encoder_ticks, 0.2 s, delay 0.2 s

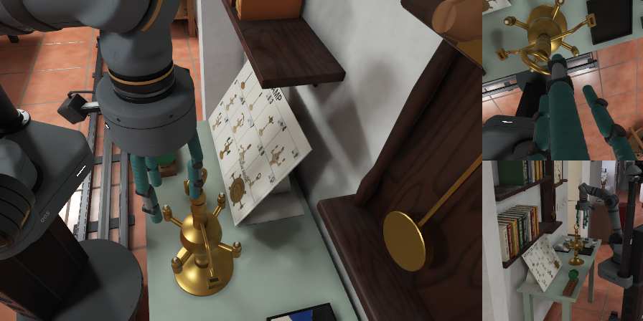R joints 41 -56 6 75 -42 122 -81, 461 -24 328, 0 1 -100, 82 -58 0, 60. Torso joints 655. Base. Camera 617 -273 726, -13 65 -75, 97 25 5
2511,1410,2119,2903,1574,3434,1124,60,655,0,0,2048

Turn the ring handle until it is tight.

2522,1307,2098,2932,1574,3430,1219,60,656,0,0,2048
